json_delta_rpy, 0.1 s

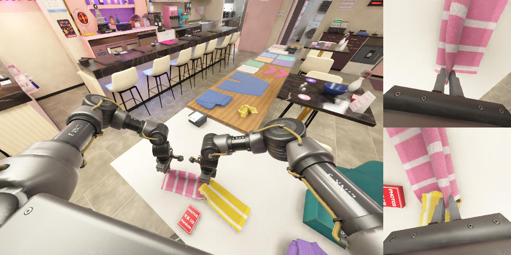R 429 26 63, 0 0 -100, 100 -3 0, 11. L 430 246 58, 0 0 -100, -100 3 0, 11. Base. Head 15 45. Camera 129 21 754, 68 18 -71, 26 -97 0

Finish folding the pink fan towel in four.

{"right": {"position": {"x": -4.6, "y": -1.1, "z": -3.8}, "grip": 0.05}, "left": {"position": {"x": -4.7, "y": -0.8, "z": -5.8}, "grip": 0.06}}
